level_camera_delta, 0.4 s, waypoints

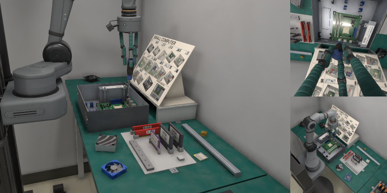R -56 239 1061, 5 100 3, -95 3 31, 34. Base. Camera 491, 2 35 94, 100 -5 0

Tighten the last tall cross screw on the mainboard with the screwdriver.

R532508478497430491466 B500499500
